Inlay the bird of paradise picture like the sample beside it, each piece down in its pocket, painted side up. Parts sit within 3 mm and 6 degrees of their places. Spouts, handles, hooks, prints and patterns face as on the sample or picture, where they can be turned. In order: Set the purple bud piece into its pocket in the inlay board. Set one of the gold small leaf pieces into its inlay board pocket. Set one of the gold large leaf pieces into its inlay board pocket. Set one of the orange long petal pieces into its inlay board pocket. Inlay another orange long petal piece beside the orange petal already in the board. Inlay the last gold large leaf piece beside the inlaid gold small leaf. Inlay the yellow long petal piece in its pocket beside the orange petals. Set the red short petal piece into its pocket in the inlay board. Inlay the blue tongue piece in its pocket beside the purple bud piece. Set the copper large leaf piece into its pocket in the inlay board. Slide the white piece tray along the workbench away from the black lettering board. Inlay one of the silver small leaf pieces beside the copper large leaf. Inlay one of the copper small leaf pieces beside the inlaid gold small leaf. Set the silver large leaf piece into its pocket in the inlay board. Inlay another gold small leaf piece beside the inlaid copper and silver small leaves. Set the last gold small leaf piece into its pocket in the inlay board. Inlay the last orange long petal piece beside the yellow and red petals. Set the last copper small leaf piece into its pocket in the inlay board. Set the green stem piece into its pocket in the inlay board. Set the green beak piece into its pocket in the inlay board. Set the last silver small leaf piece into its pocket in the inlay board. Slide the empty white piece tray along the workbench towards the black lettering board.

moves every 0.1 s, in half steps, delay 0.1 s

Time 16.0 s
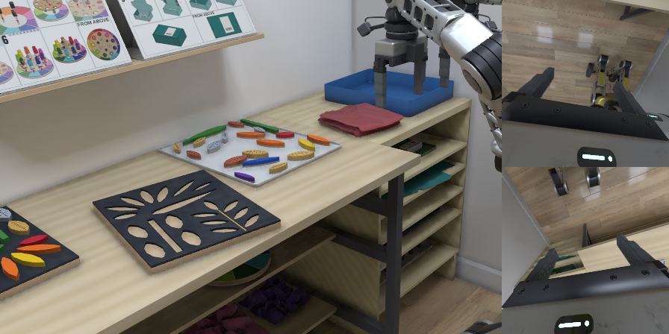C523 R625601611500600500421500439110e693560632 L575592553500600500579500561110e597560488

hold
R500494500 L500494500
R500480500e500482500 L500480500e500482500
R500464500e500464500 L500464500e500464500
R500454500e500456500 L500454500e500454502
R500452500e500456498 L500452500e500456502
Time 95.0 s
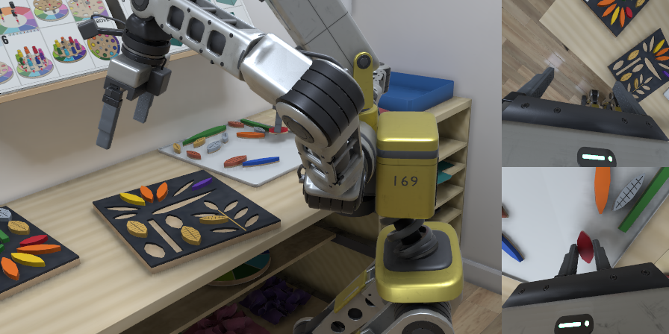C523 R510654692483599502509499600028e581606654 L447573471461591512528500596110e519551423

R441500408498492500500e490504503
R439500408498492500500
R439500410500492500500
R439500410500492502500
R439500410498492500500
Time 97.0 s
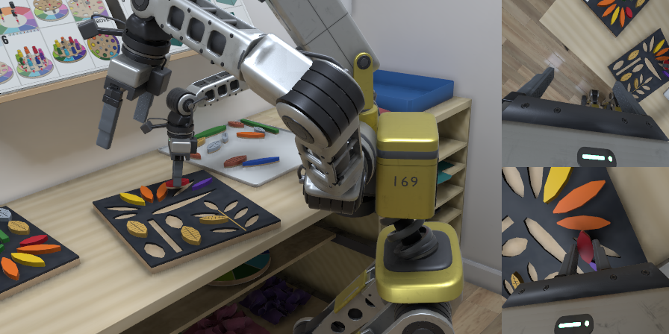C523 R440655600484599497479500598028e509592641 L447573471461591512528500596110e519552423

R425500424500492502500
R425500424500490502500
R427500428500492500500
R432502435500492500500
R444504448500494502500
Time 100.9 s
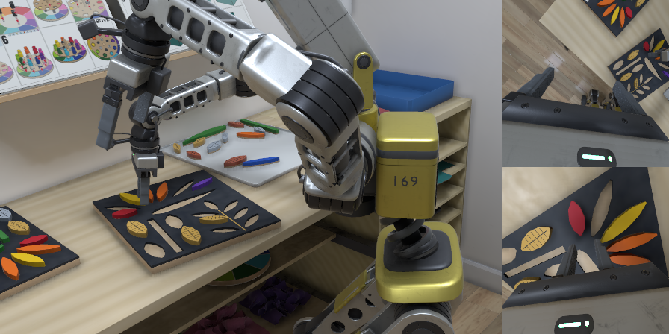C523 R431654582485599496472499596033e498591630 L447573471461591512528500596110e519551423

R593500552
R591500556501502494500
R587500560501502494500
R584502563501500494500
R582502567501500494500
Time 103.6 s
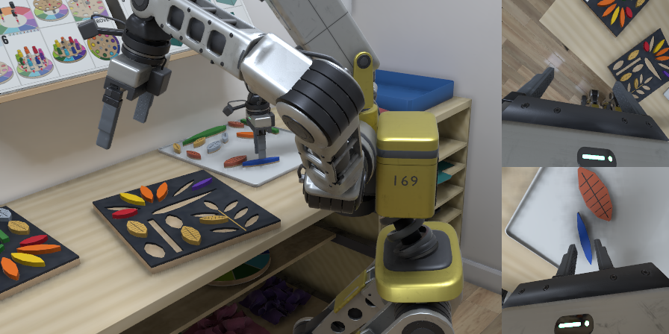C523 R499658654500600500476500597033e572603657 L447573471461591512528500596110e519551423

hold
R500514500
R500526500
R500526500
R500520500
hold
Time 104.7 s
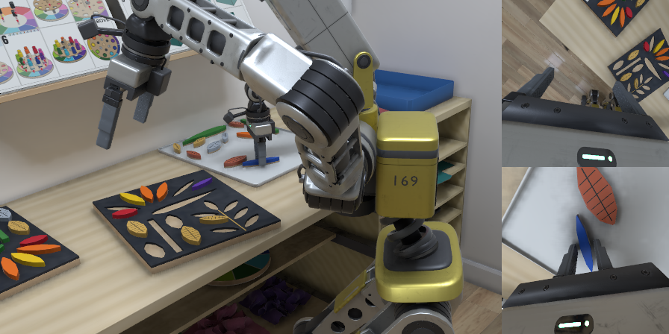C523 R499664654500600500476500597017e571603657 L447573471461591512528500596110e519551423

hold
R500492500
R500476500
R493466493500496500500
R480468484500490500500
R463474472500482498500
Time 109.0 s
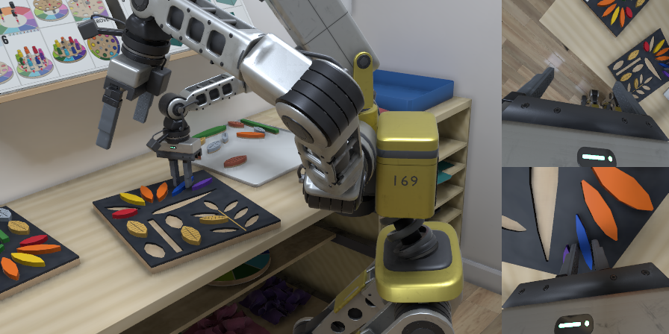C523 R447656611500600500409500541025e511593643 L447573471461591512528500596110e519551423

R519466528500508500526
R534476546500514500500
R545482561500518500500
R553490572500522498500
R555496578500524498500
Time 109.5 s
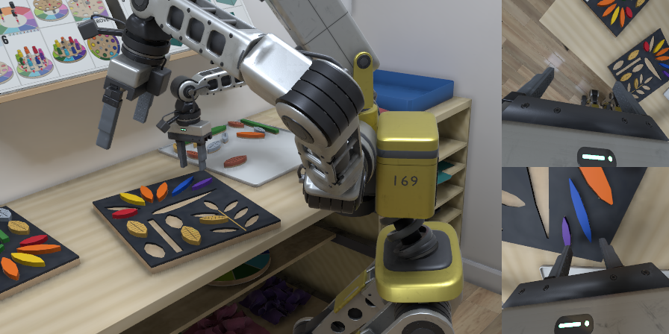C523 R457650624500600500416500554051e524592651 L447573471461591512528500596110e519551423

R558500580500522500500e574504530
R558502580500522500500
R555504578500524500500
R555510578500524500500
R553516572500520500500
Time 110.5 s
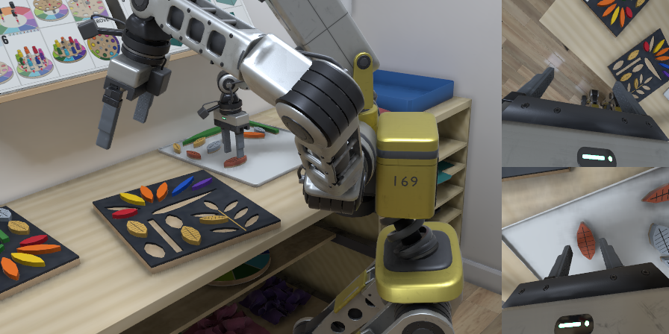C523 R481658658500600499438500579051e553599659 L447573471461591512528500596110e519552423

hold
hold
R500514500
R500526500
R500528500502502500500
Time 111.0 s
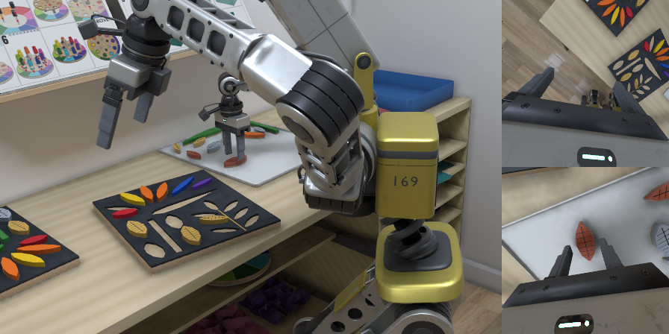C523 R481662658500600500438500579051e552599659 L447573471461591512528500596110e519552423

R500520500
R500510500500500500500
hold
hold
R500500500500500500475
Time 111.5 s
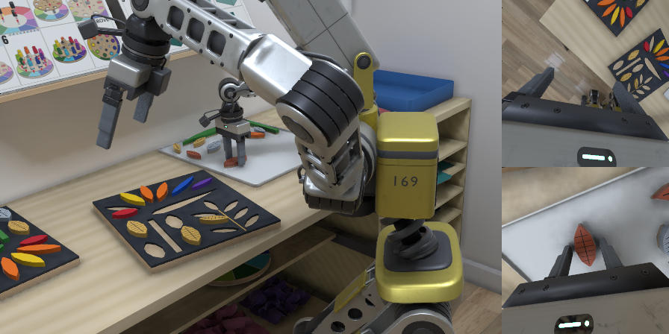C523 R481664658500600500438500579051e552600659 L447573471461591512528500596110e519552423

hold
hold
hold
R500496500
R500480498
R498462496
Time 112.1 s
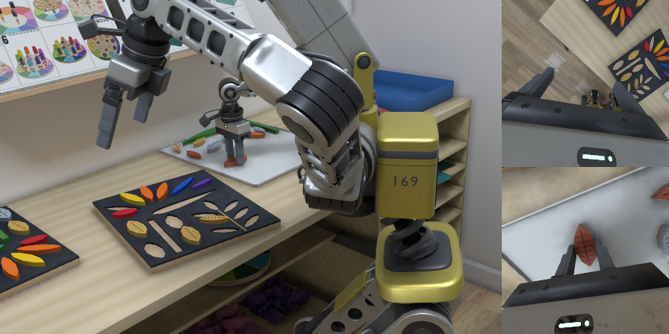C523 R481662658500600500438500579036e552599659 L447573471461591512528500596110e519552423

R494456485500494500500
R488462467500486500500
R480472446500478500500e475482497
R474480429500470500500
R468488417500466500500
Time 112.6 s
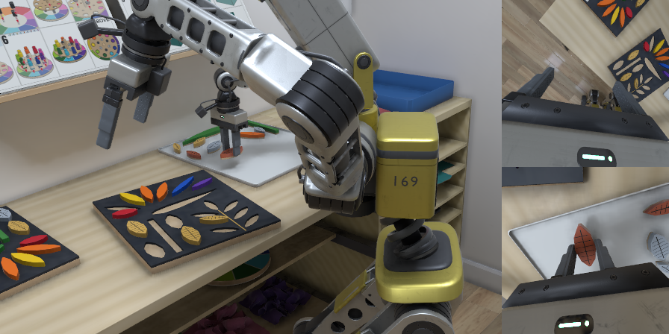C523 R477653649500600500429500570036e548596658 L447572471461591512528500596110e519551423

R468496411500464498500
R467500409498462498500
R465500409498462500500
R465500409500462502500e437484479
R467500407500462500500e433484474
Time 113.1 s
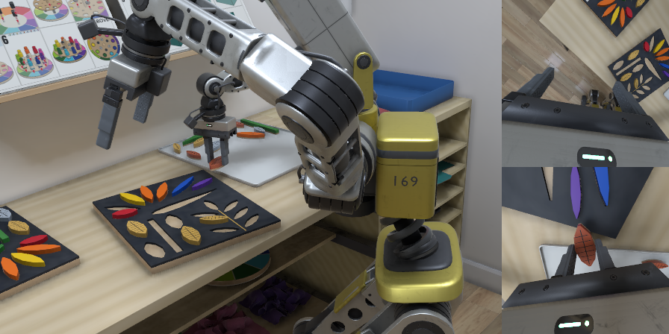C523 R467653622500600500408500538036e531592654 L447573471461591512528500596110e519551423

R467498409500462500500e432486470
R465500409498462500500e431486464
R465500409498462500500e433488459
R465500409500464500500
R465500409500464500500
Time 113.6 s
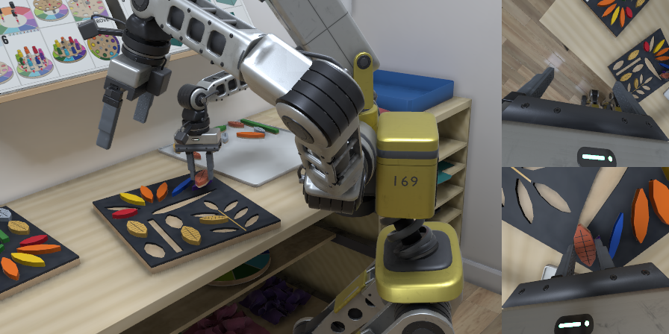C523 R459652599501600500400501506036e512589643 L447573471461591512528500596110e519552423

R467500409498462500500
R467502409498462502500
R466504411500464502500
R468508417500466500500
R473510427500470500500
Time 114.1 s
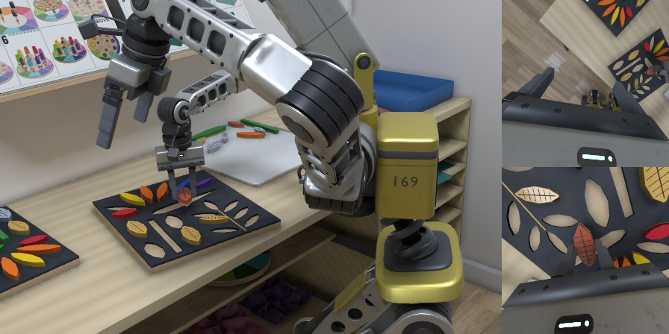C523 R450653575500600501404501472036e496590627 L447573471461591512528500596110e519552423

R479512444498476502500
R486514463498484502500
R494510483500492500500
hold
R500500500
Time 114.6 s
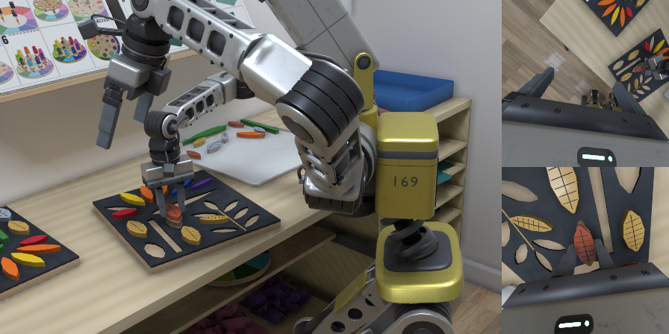C523 R446656564500600500410500457036e491592619 L447573471461591512528500596110e519552423

hold
R500500500
R500508500
R500516502
R500518502
R500514500
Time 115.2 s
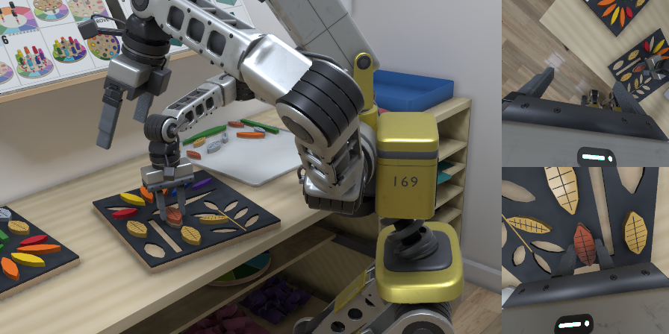C523 R446659564500600500410500457036e491594619 L447573471461591512528500596110e519552423

R500512500
R500510500
R500506500
hold
hold
R500502500500500500510
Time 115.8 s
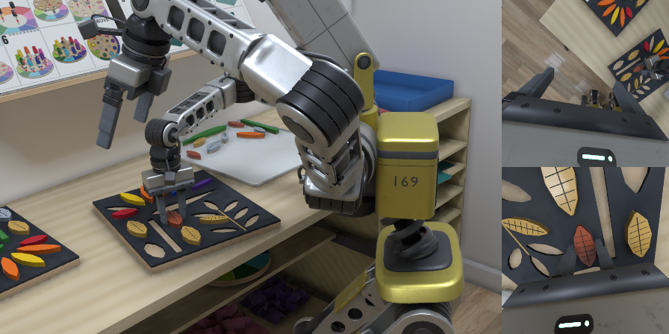C523 R446660564500600500410500457036e491594619 L447573471461591512528500596110e519552423

R500502500500500500508
hold
hold
R502490500
R502472500
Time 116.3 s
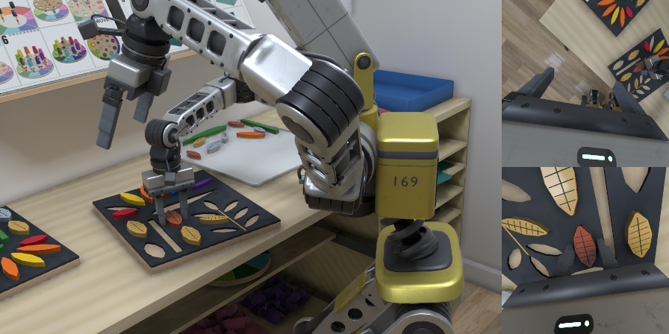C523 R446660564500600500410500457044e491594619 L447573471461591512528500596110e519552423

R503462510e509474509
R509464525
R517470546500500500460
R526476565500500500460
R532486583500500500461
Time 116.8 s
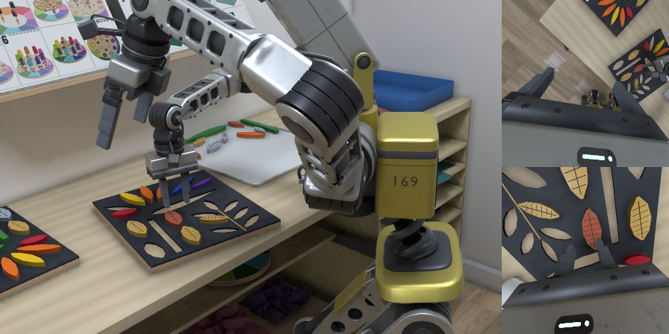C523 R451651575500600500410500457000e497589628 L447573471461591512528500596110e519552423

R537494592
R539498596500500498500
R539500596
R537502596e573504556
R537502596e574504550
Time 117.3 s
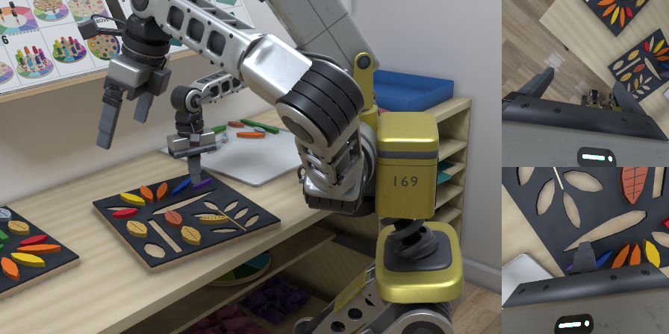C523 R460651599500600500410500457000e515590646 L447573471461591512528500596110e519552423

R537500594e575506544
R539500596
R539500596
R537498596
R537498596
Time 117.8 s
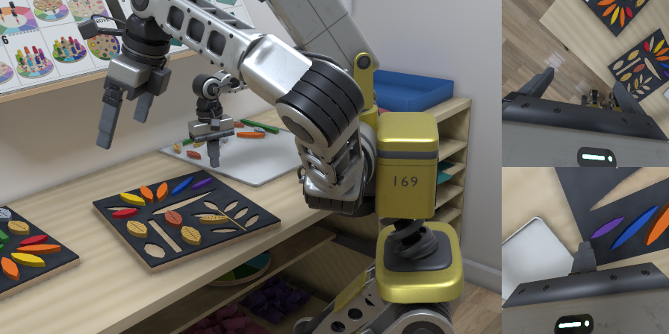C523 R470651625500600500410500457000e536594656 L447572471461591512528500596110e519552423

R537500596
R537500596
R539500596
R539500596
R537500596
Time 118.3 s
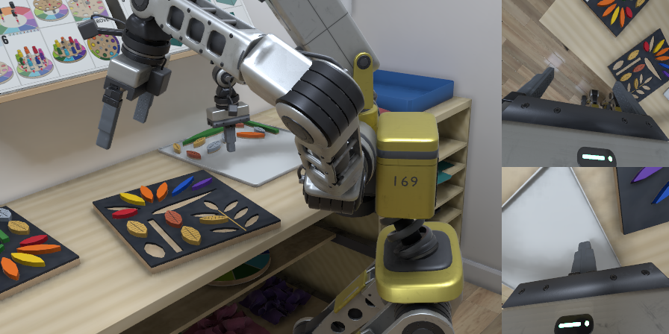C523 R481650652500600499410500457000e553598659 L447573471461591512528500596110e519552423

R537504596
R537508596
R537514592
R534520583
R526526567
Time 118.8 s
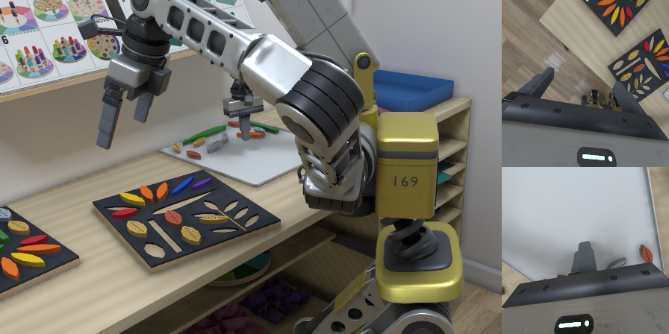C523 R491653677500600499410500457000e560601659 L447573471461591512528500596110e519552423

R520532550
R511526529
R505514511
hold
hold
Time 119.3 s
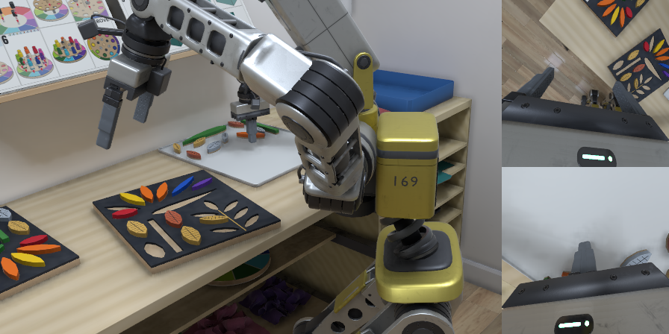C523 R494659684500600500410500457000e561602659 L447573471461591512528500596110e519552423

hold
R498518500
R498538500
R500544500
R502536498
R509520491
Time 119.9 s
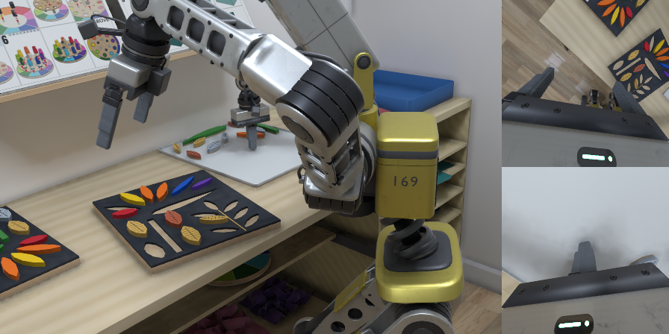C523 R494665684500600500410500457000e561602659 L447573471461591512528500596110e519551423

R518516480
R533516468
R544516459
R547516456
R547516454
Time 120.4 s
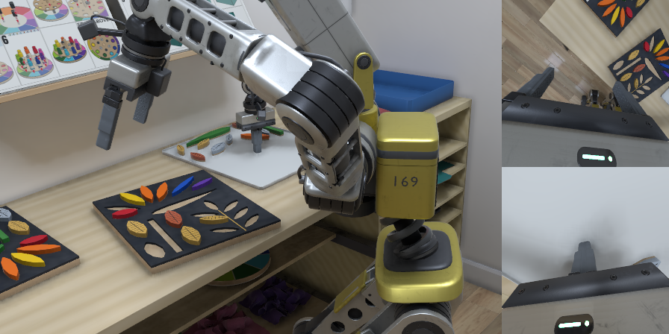C523 R499665678499600501410500457000e570603658 L447573471461591512528500596110e519552423

R547516454e551514488 Le498500500
R549516454
R547516454498500498500
R547516454
R547516454
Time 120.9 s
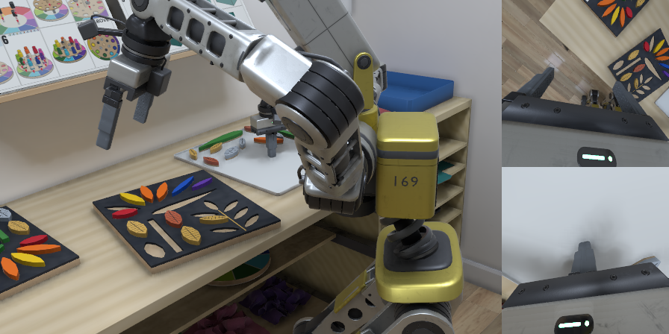C523 R511665665499600501410499457000e583606654 L447573471461591512528500596110e519552423

R549516454
R549516454
R547516454
R547516454e543514473
R545516455
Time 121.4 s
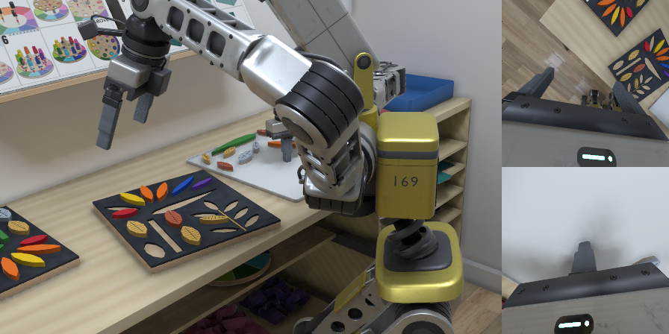C523 R521665655499600501410500457000e595609648 L447573471461591512528500596110e519551423

R538516461
R531514470
R520504484
R511492493
R504470498
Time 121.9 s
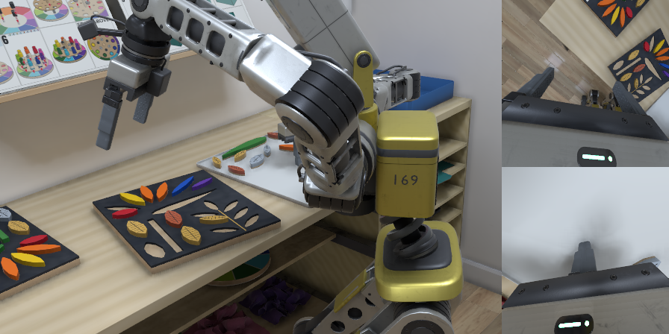C523 R528665648500600500410500457000e600610644 L447573471461591512528500596110e519551423

R500454498
R500468500
hold
hold
R500500500
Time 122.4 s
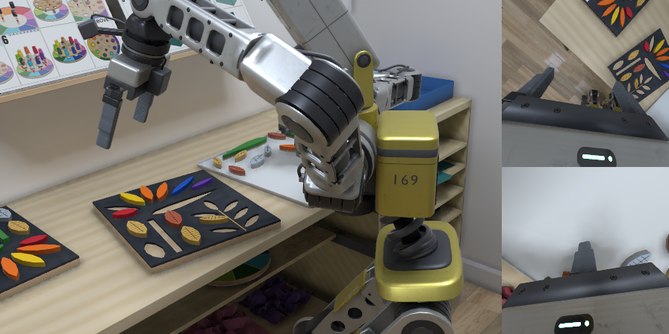C523 R528658648500600500410500457000e600609644 L447572471461591512528500596110e519551423

R500498500
R500486500
R498472502500502500500e491504505
R487470514500506500500e483506512
R477474527500512500537
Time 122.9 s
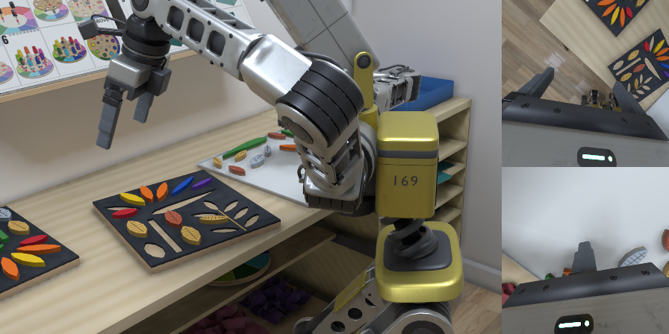C523 R527654649500600500409500458000e598610645 L447573471461591512528500596110e519552423

R465482542500520500500
R454488556500526500500
R445498565500532500500
R442508569500534500500
R443516567500532500500
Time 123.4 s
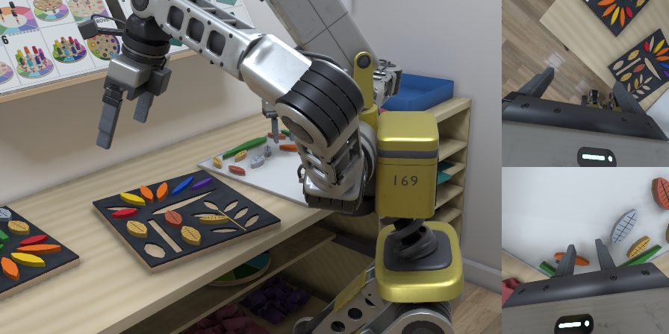C523 R513652666500600499401500486037e585606653 L447573471461591512528500596110e519551423

R449522560502528500500
R463530545502522500500
R475532531502514502500
R488522516
hold
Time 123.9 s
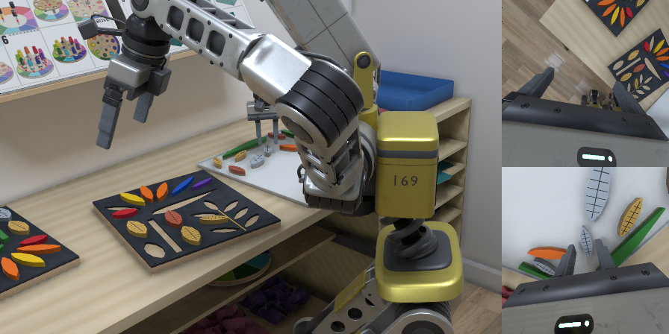C523 R505658675500600500400500500037e575603657 L447573471461591512528500596110e519552423

R500500500500500500500
hold
hold
R500514500
R502526502
R502528502
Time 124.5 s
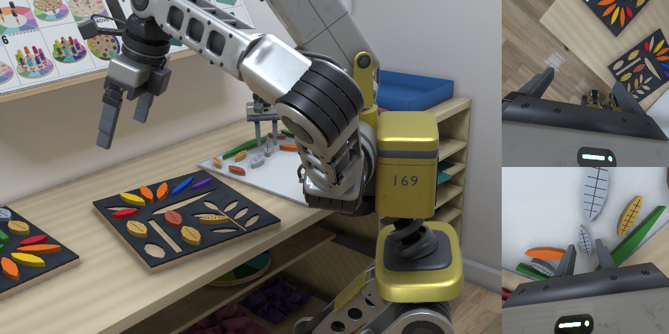C523 R505660675500600500400500500037e575603657 L447573471461591512528500596110e519551423

R500520500
hold
R500504500
R500500500500500500475
R500500500
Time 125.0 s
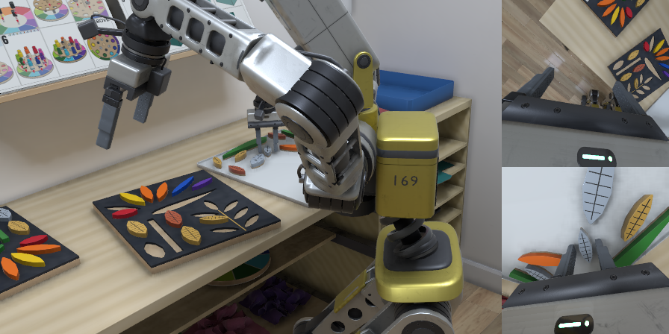C523 R505664675500600500400500500037e575603657 L447573471461591512528500596110e519551423

hold
hold
R500498500
R500484500
R500470496
R496466482500494500500
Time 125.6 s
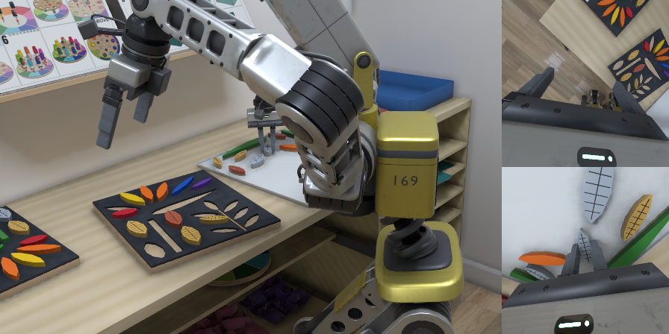C523 R505661675500600500400500500021e575603657 L447573471461591512528500596110e519551423

R494470464500486500500
R487478443500480500500
R483484425500474500500
R480492414500468500500
R477498408500466500500
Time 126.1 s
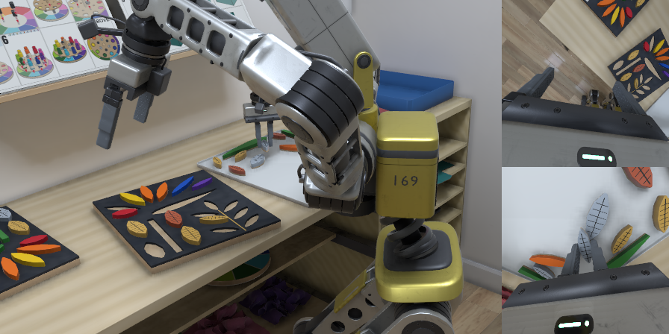C523 R502655659500600501402500479021e574603657 L447573471461591512528500596110e519551423

R475500406498464500500
R473500408498464500500
R472500411498466500500
R472500411500466500500
R470500411500464498500e434486504 Le500502500
